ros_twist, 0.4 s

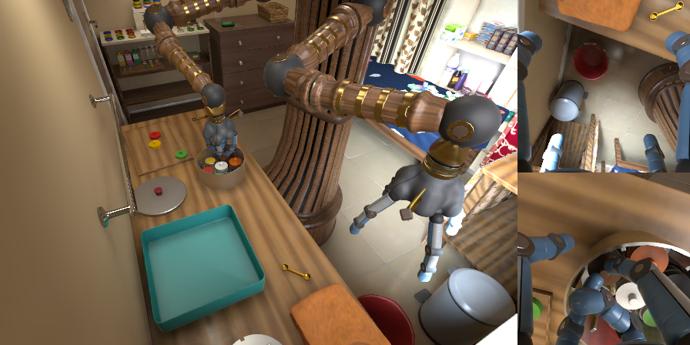R 507 -50 65, -12 -8 -99, 73 66 -14, 19, tips 0 -64 179, 15 0 181, 0 -26 113, -14 0 180. L 557 675 282, -1 0 -100, 70 -71 0, 195, tips 0 110 179, 110 0 179, 0 -110 179, -110 0 179. Base. Camera 1066 709 798, -53 -52 -67, -71 71 1

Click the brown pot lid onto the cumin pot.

right_twist: {linear: {x: 0.000, y: 0.000, z: 0.000}, angular: {x: 0.00, y: 0.00, z: 0.00}}
right_gripper: {position: 0.019}
right_thumb: {thumb_x: 0.000, thumb_y: 0.000, thumb_z: 0.000}
right_index: {index_x: 0.032, index_y: 0.002, index_z: 0.007}
right_middle: {middle_x: 0.000, middle_y: 0.000, middle_z: 0.000}
right_ring: {ring_x: -0.021, ring_y: -0.004, ring_z: 0.001}
left_twist: {linear: {x: 0.000, y: 0.000, z: 0.000}, angular: {x: 0.00, y: 0.00, z: 0.00}}
left_gripper: {position: 0.195}
left_thumb: {thumb_x: 0.000, thumb_y: 0.000, thumb_z: 0.000}
left_index: {index_x: 0.000, index_y: 0.000, index_z: 0.000}
left_middle: {middle_x: 0.000, middle_y: 0.000, middle_z: 0.000}
left_ring: {ring_x: 0.000, ring_y: 0.000, ring_z: 0.000}
cmd_vel: {linear: {x: 0.000, y: 0.000}, angular: {z: 0.000}}
